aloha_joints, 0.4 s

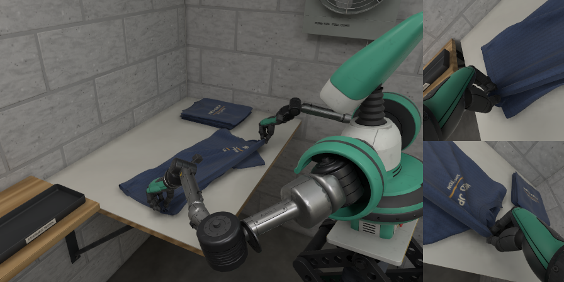R joints 28 63 -20 112 48 -64 29, 544 -319 850, 5 1 -100, 100 5 5, 0, tips 16 40 125, 22 52 126, 2 55 129, -13 47 121, -27 49 110. L joints 65 63 -64 104 47 -61 52, 583 284 834, 1 -3 -100, -99 -11 -1, 0, tips 17 -40 124, 21 -55 126, 5 -53 125, -13 -47 122, -28 -49 109. Torso joints 209. Base. Camera -108 897 1563, 55 -69 -47, -78 -63 1
[1.141, 1.107, -1.121, 1.812, 0.825, -1.059, 0.901, 0.00, 0.017, -0.040, 0.124, 0.021, -0.055, 0.126, 0.005, -0.053, 0.125, -0.013, -0.047, 0.122, -0.028, -0.049, 0.109, 0.494, 1.096, -0.355, 1.955, 0.834, -1.114, 0.514, 0.00, 0.016, 0.040, 0.125, 0.022, 0.052, 0.126, 0.002, 0.055, 0.129, -0.013, 0.047, 0.121, -0.027, 0.049, 0.110, 0.209, 0.000, 0.000, 0.000]

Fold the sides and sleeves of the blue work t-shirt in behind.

[1.137, 1.120, -1.118, 1.832, 0.825, -1.062, 0.910, 0.00, 0.021, -0.078, 0.101, 0.019, -0.031, 0.114, 0.005, -0.042, 0.120, -0.013, -0.047, 0.122, -0.028, -0.049, 0.109, 0.470, 1.128, -0.335, 1.986, 0.853, -1.127, 0.529, 0.00, 0.021, 0.082, 0.100, 0.018, 0.025, 0.113, 0.006, 0.035, 0.118, -0.013, 0.047, 0.121, -0.027, 0.050, 0.110, 0.209, 0.000, 0.000, 0.000]
